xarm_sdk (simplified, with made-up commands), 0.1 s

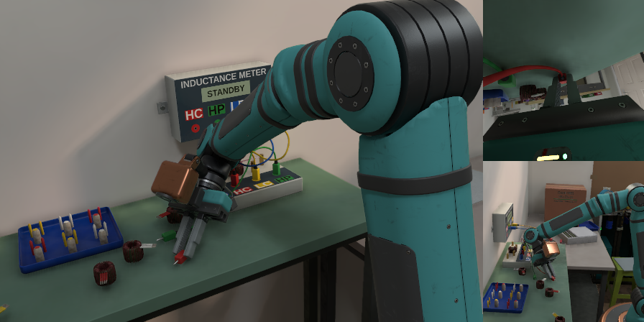R 602 4 17, -32 69 -65, -90 -43 0, 13. Camera -63 362 488, 74 -56 -37, -62 -78 -6
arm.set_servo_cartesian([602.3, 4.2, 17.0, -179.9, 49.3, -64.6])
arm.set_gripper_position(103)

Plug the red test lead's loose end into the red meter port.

arm.set_servo_cartesian([602.8, 3.8, 29.5, -180.0, 49.2, -66.5])
arm.set_gripper_position(3)
